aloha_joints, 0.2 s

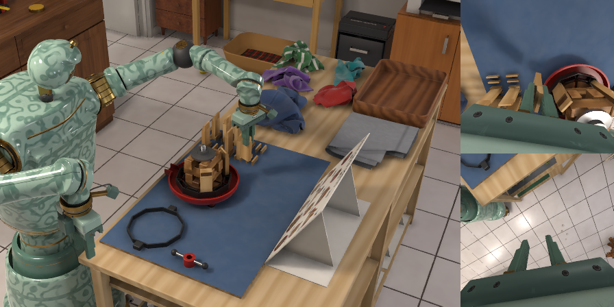R joints 144 52 -113 81 -115 130 -93, 536 -370 293, 0 1 -100, 95 -30 0, 34. L joints 131 49 -120 74 -105 106 -30, 589 391 164, -1 2 -100, -30 -95 -2, 13. Torso joints 217. Base. Camera 1311 -1154 1297, -37 73 -57, 89 46 1
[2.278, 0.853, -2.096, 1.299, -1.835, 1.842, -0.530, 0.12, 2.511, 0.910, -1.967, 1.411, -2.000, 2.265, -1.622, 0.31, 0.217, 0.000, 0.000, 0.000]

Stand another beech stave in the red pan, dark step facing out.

[2.282, 0.779, -2.084, 1.311, -1.805, 1.840, -0.860, 0.00, 2.511, 0.910, -1.967, 1.411, -2.000, 2.265, -1.622, 0.31, 0.217, 0.000, 0.000, 0.000]
